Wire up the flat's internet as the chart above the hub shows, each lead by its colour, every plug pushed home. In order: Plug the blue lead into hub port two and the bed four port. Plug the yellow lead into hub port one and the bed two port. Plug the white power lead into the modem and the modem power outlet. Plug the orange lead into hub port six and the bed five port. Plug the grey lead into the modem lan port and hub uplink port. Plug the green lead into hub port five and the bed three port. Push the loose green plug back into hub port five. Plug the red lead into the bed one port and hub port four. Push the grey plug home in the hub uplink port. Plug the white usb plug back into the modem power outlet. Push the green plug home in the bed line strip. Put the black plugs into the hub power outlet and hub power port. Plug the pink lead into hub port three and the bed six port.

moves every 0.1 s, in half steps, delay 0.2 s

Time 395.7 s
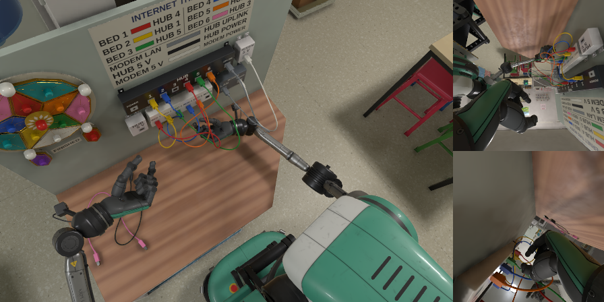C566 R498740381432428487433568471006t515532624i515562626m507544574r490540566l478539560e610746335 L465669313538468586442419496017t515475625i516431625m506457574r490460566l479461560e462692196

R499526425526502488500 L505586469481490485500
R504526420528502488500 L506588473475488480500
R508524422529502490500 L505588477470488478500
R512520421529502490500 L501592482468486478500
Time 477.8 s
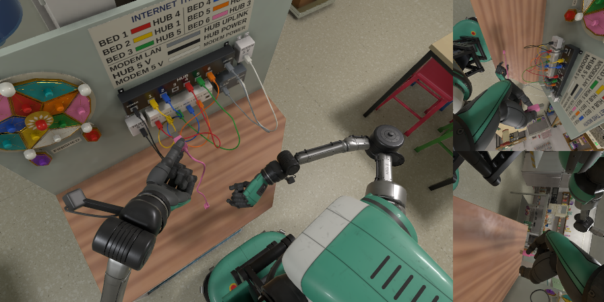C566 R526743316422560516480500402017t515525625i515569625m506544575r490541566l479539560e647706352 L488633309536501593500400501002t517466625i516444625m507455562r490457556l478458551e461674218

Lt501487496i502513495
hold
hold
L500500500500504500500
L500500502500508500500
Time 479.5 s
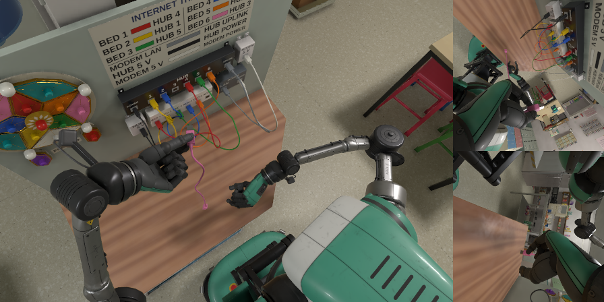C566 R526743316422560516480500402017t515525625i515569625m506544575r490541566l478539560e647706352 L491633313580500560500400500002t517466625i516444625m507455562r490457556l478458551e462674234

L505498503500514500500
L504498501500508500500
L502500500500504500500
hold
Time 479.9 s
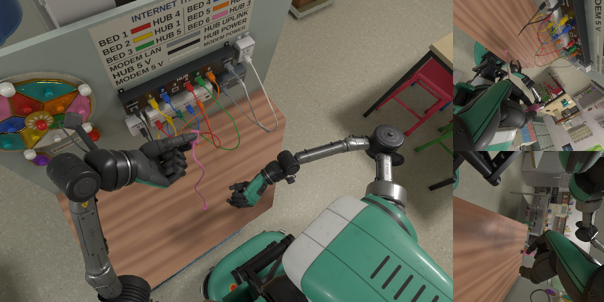C566 R526743316422560516480500402017t515525625i515569625m506544575r490541566l479539560e647706352 L493633313587500550500400500002t517466625i516444625m507455562r490457556l478458551e463673238

hold
hold
hold
hold
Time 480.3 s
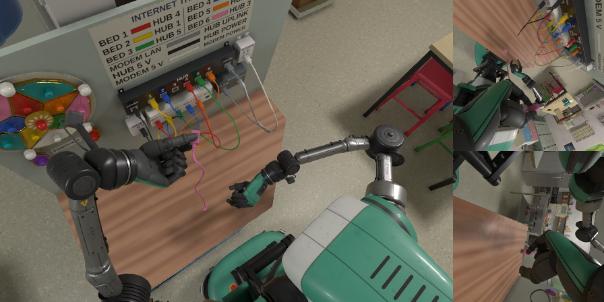C566 R526743316422560516480500402017t515525625i515569625m506544575r490541566l479539560e647706352 L493633313587500550500400500002t517466625i516444625m507455562r490457556l478458551e463673238

hold
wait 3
R501494478504498501500
R499490454507498503500
R488486437509500507500 Lt502487496
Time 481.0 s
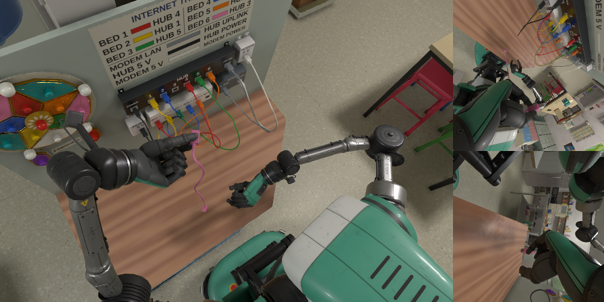C566 R526743316422560516480500402017t515525625i515569625m506544575r490541566l479539560e646706352 L493633313587500550500400500002t517466625i516444625m507455562r490457556l478458551e463673238

R476486433510502511500
R459488445508506515500
R449492467503508518500
R450500489500508514500
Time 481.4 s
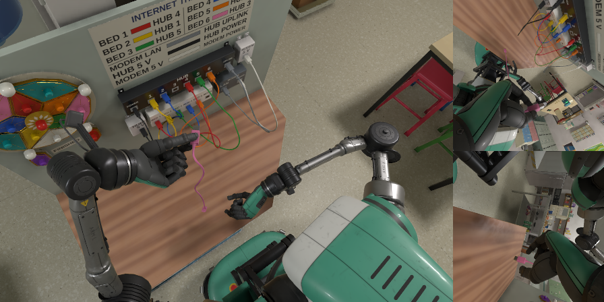C566 R522740303419554520479506402017t515525625i515569625m506544575r490541566l479539560e637706355 L493633313587500550500400500002t518466625i516444625m507455562r490457556l478458551e463673238

R460506504499506508500
R479506505
hold
hold
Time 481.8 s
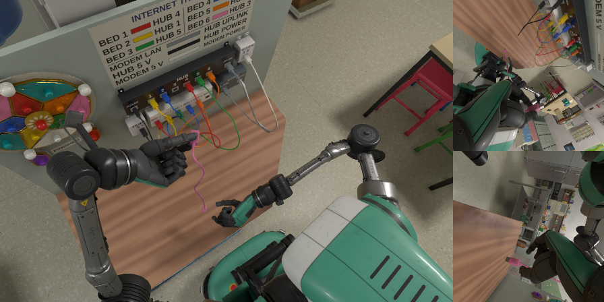C566 R512740301416548525474504404017t515525625i515569625m506544575r490541566l478539560e630712355 L493633313587500550500400500002t518466625i516444625m507455562r490457556l478458551e463673238

hold
hold
R493508507501498504500
R486516512499494508500
R482520513499492508500
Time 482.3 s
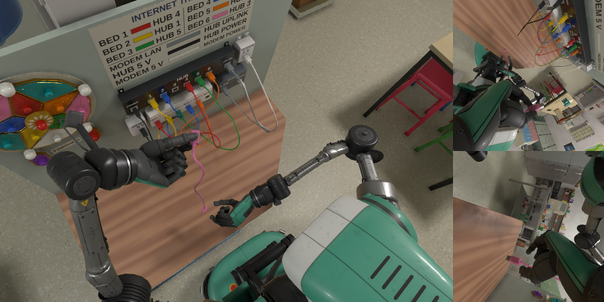C566 R512740301415547525474504403017t515525625i515569625m506544575r490541566l478539560e630713354 L493633313587500550500400500002t518466625i516444625m507455562r490457556l478458551e463673238

R481516511499494508500
R483512509499496506500
R484508504t500505500i500497500
Rt500507500i500495500
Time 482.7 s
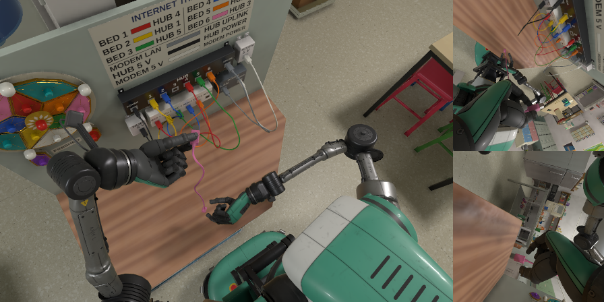C566 R508744304412542521478502402017t515525625i515569625m506544575r490541566l479539560e629712355 L493633313587500550500400500002t518466625i516444625m507455562r490457556l478458551e463673238

R498500500t500507500i500495500
Rt500506500i500495500
Rt500505500i500495500
Rt500505500i501494500
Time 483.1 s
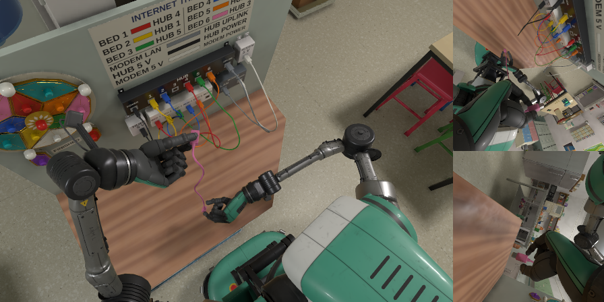C566 R506745304411542520479502402008t515531625i515565626m506543574r490541566l479539560e628711355 L493633313587500550500400500002t518466625i516444625m507455562r490457556l478458551e463673238

Rt500506500i501494500
Rt501511496i502489496m500500499r500500499l500500499
Rt502522491i503480491m500500497r500500497l501500497
Rt503531486i505471486
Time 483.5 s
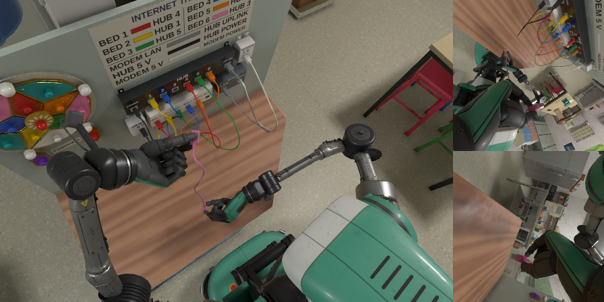C566 R506745304411542520479502402003t515534626i516561626m506543574r490541566l478539560e628711355 L493633313587500550500400500002t518466625i516444625m507455562r490457556l478458551e463673238

Rt503525488i505477489m500500497r500500497l501501497
Rt499497502i499503503m500500502r500500503l500500502
Rt500499502i499501502
Ri500499501
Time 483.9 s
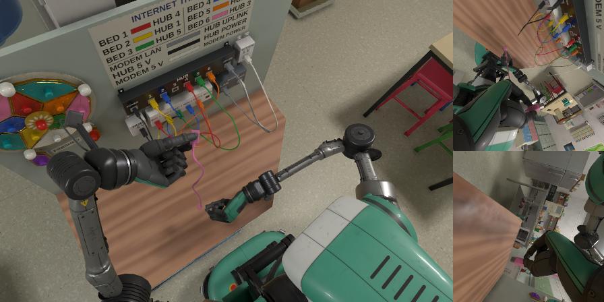C566 R506745304411542520479502402000t515544623i517553624m506544571r490540562l479540556e628711355 L493633313587500550500400500002t518466625i516444625m507455562r490457556l478458551e463673238

Rt501502499i501495499
Rt502515494i503484494m500500498r500500498l500500499
Rt503522490i504479490m500500497r500500497l501500497
Rt502513496i502488496m500500497
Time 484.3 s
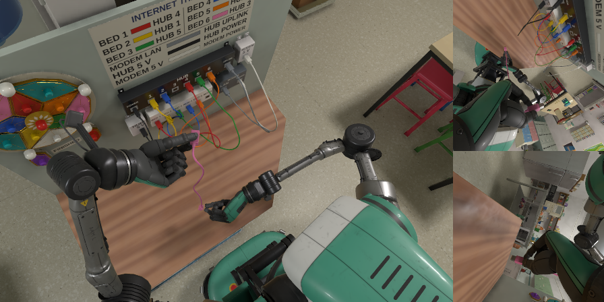C566 R506745304411542520479502402000t515541624i517553626m506544574r490540566l479539559e628711355 L493633313587500550500400500002t518466625i516444625m507455562r490457556l478458551e463673238

Rt501503499i500497499m500500497r500500497l501501497
Ri500498499m500500497r500500497l500500498
Rm500500497r500500497l500500498
Rm500500497r500501498l500501498
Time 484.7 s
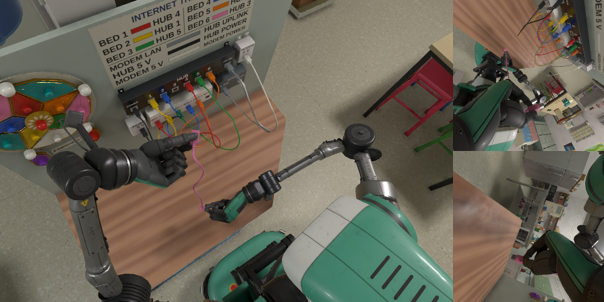C566 R506745304411542520479502402000t514542624i517553626m506544570r490540562l479540556e628711355 L493633313587500550500400500002t518466625i516444625m507455562r490457556l478458551e463673238

Rt501502499i501498499m500500499l500501499
Rt501495500i500504500m500500502r500500502l500500501
Rt501485501i499513501m500500506r500499505l500499504
Rt500482500i498517500m500500506
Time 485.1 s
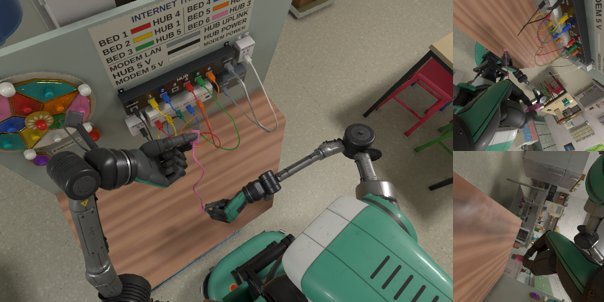C566 R506745304411542520479502402000t514542624i517554625m507544567r490541560l479540554e628711355 L493633313587500550500400500002t518466625i516444625m507455562r490457556l478458551e463673238

Rm500500502r499500504l500500503
Rm500500502l500500502
Rt500498500r500500501
hold
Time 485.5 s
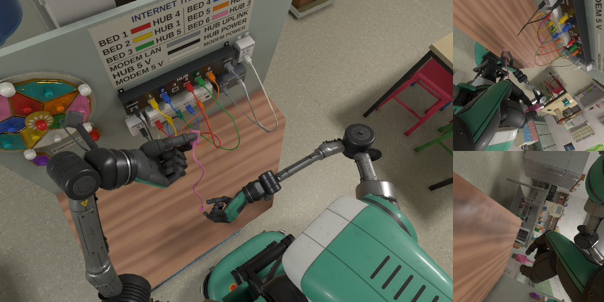C566 R506745304411542520479502402017t515525624i515570625m507544573r490540565l478540558e628711355 L493633313587500550500400500002t518466625i516444625m507455562r490457556l478458551e463673238

hold
hold
hold
R490502500501502496500
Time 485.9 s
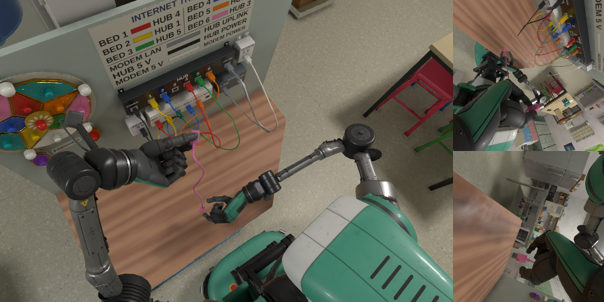C566 R506745304411542520479502402019t515524624i515571625m507544574r490540566l478539559e628711355 L493633313587500550500400500002t518466625i516444625m507455562r490457556l478458551e463673238

R482506499503502491500
R479506497501502492500
R483506496
R492504499502500498500
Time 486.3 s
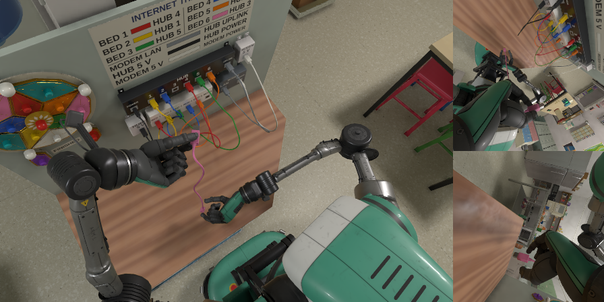C566 R504746304413545521478504403019t515524624i515571625m507544574r490540566l478539559e623712355 L493633313587500550500400500002t518466625i516444625m507455562r490457556l478458551e463673238

hold
R500498500500500500500t500501500
hold
hold
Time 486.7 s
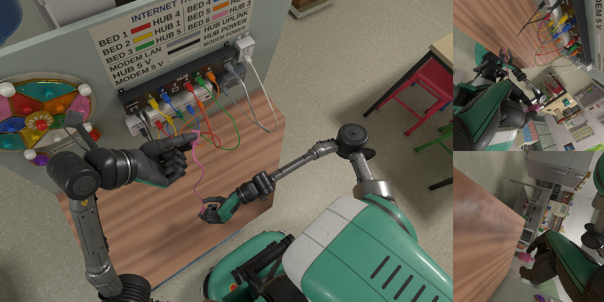C566 R502746304414546522478505403018t515524624i515571625m507544574r490540566l478539559e622712355 L493633313587500550500400500002t518466625i516444625m507455562r490457556l478458551e463673238

hold
R503500495
R505500493t500502500i499499500
R505500495t500504500i499497500
Ri500497500
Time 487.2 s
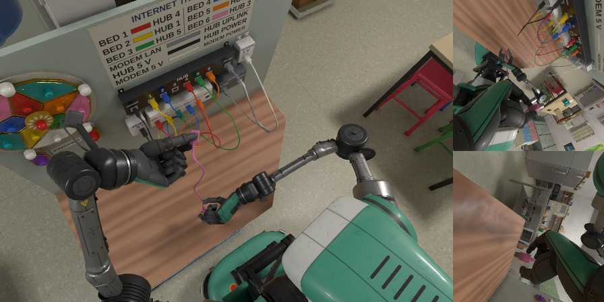C566 R503747303414546522478504403017t515525624i515571625m507544574r490540566l478539559e622713355 L493633313587500550500400500002t518466625i516444625m507455562r490457556l478458551e463673238

Rt500504500i500496500
R500498500t500503500i500496500
Rt500503500i500496500
Rt500503500i500496500 Lt500487496
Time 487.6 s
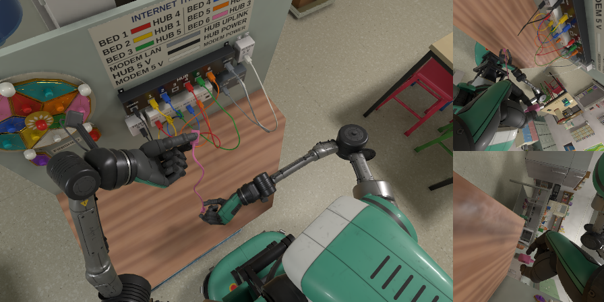C566 R503747303414546522478504403011t515530624i515567625m507544574r490540566l478539559e622713355 L493633313587500550500400500002t518466625i516444625m507455562r490457556l478458551e463673238

Rt500503500i501496500
Rt500503500i501496500
Rt500503500i501496500
Rt500504500i500496500
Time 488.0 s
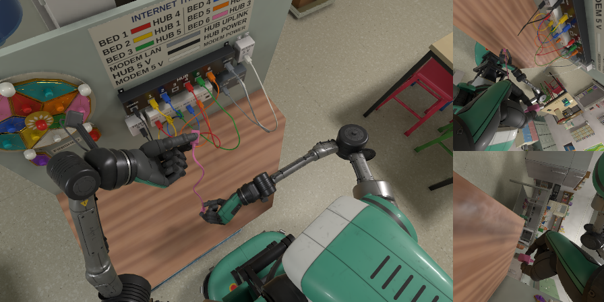C566 R503746303414546522478504403005t515533624i516563626m507544574r490540566l478539559e622713355 L493633313587500550500400500002t517466625i516444625m507455562r490457556l478458551e463673238

Rt501509497i501491497m500500499r500500499
Rt502519493i503480492m500500497r500500497l501500498
Rt503528487i505472486
Rt503527488i505473487m500500497r500500497l501500497
